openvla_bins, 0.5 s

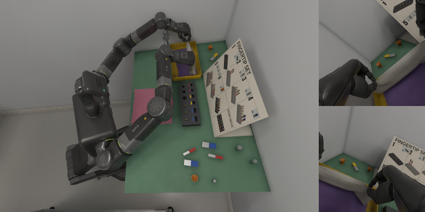R 188 -269 936, 38 16 91, 92 -16 -35, 0, tips 16 40 122, 16 56 124, 7 45 63, -10 43 56, -22 42 51. L 183 -439 1022, 40 33 85, -91 18 36, 0, tips 17 -41 122, 17 -55 124, 7 -45 63, -10 -43 56, -22 -42 51. Base. Camera 846, -14 -44 -89

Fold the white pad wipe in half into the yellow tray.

113 137 147 127 124 129 0 128 128 128 128 128 128 128 128 128 128 128 128 128 128 128 113 137 146 127 124 130 0 128 128 128 128 128 128 128 128 128 128 128 128 128 128 128 128 128 128
